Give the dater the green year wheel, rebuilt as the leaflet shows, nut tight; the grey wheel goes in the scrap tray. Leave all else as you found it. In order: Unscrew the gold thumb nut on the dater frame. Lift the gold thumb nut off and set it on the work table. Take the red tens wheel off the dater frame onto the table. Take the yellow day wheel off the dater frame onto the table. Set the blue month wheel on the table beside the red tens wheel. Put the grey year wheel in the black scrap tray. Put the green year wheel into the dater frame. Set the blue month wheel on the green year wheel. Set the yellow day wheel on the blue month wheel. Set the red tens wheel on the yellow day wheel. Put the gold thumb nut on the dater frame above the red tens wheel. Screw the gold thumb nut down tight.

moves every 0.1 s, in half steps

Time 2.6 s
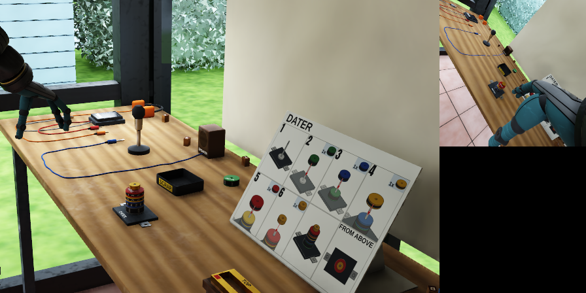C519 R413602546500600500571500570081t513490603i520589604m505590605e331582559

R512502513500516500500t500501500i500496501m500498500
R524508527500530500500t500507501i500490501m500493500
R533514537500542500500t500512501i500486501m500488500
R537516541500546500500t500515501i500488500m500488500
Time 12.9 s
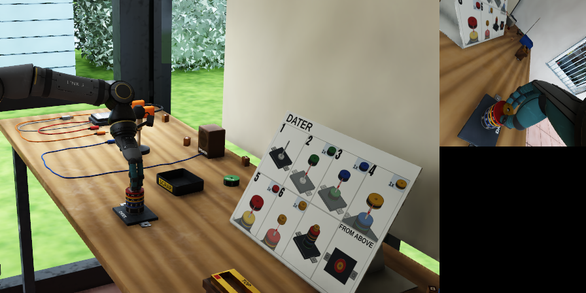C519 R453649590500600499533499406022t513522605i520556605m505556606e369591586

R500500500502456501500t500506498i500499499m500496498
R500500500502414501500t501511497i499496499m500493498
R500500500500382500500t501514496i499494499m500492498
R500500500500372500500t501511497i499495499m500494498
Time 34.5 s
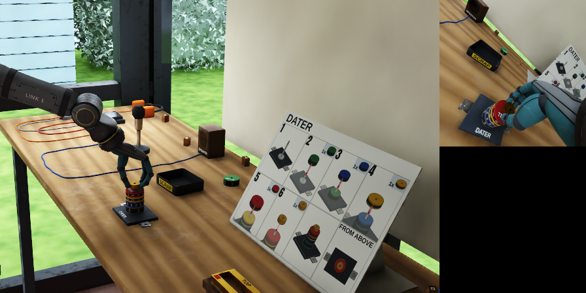C519 R453649590499600499596501528019t513525604i520556605m505556605e354583572

R501500503503376499500e569526463
R500500504503370499500
R500500504502366501500
R499500504502368501500
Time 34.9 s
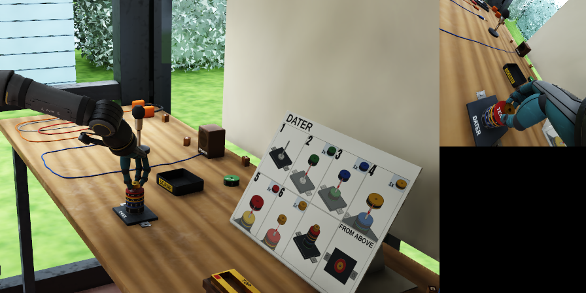C519 R453649590500600499544501590019t513524604i520555605m505555605e367589565

R499500502502402501500
R499500502502444501500t501511497i499496499m500496499
Rt500505499i500498500m500498500
Rt500499500i500501500m500501500
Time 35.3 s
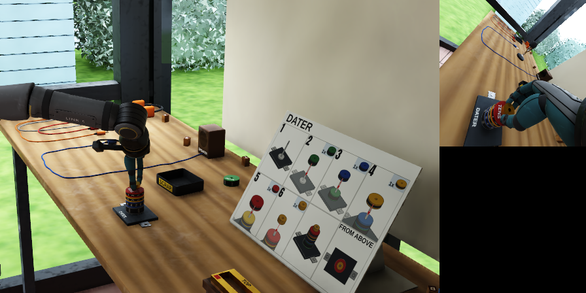C519 R453649590501600500502500600019t513523604i520555605m505555605e377596563

Rt500499500i500501500m500501500
Rt500499500i500502500m500502500
Rt500499500i500503500m500503500
R500500500t500497500i500504500m500504500
Rt500496500i500502500
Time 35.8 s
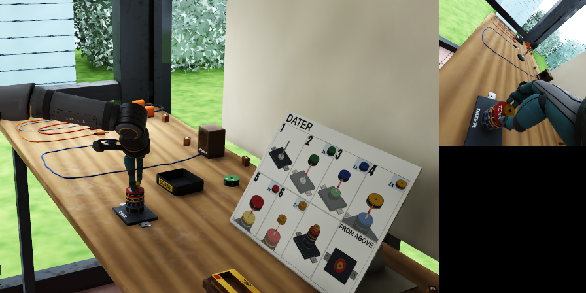C519 R453649590500600500502500600026t512520605i520558605m505559605e378596563

hold
R500500500499504502500i500501500m500501500
R500498500499536502500i500502500
R499498502500578500500m501501500
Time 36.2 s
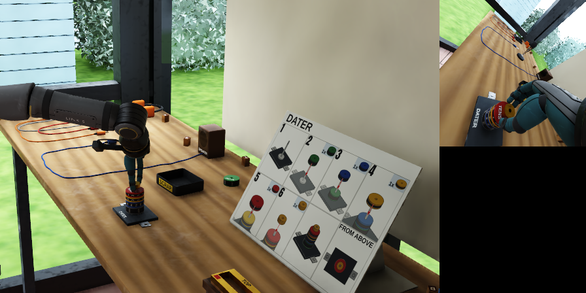C519 R453649590500600500507500600031t512517605i520560605m505560605e377595563

R500496500500614500500
R498496499501628498500
R500498500500630500500
R500498500500628500500
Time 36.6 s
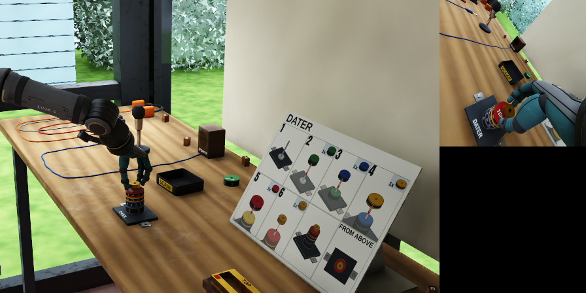C519 R453648590499600499570501572032t512517605i520561605m506561605e360586568

R500498500500622500500i500501500
R502498501499612497500
R501498503499606497500
R503500503499608497500
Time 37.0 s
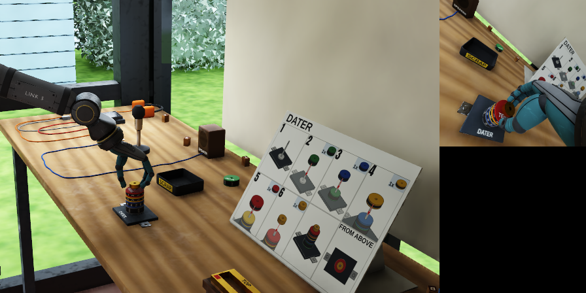C519 R452649590499600500599501510032t512517605i520562605m506561605e352583573

R504500501499612497500
R504500500499620497500
R504498500499628497500t501502500m500498500
R504498500498634499500t501506500i500496500m500495500
